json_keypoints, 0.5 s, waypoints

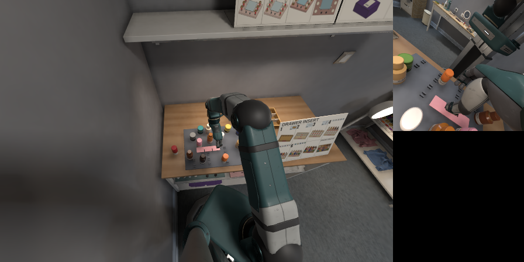R 378 323 133, 7 -6 -100, -76 -65 -1, 47, tips 15 16 125, 24 78 126, 7 78 125. Base. Head 35 58. Camera -4 213 850, 43 30 -85, 58 -82 0
{"arm": {"points": [368.9, 331.2, 252.4, 403.4, 345.3, 133.5, 352.3, 301.6, 132.5], "thumb": [15.2, 15.9, 124.6], "index": [23.7, 78.1, 125.8], "middle": [6.5, 78.2, 125.4]}, "base": [0.0, 0.0, 0.000], "head": [0.615, 1.014]}

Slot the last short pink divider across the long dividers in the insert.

{"arm": {"points": [367.7, 332.3, 227.2, 403.5, 346.0, 108.5, 352.2, 300.8, 107.5], "thumb": [15.1, 15.0, 124.1], "index": [23.9, 77.5, 125.0], "middle": [6.5, 79.4, 125.0]}, "base": [0.2, 0.0, 0.001]}
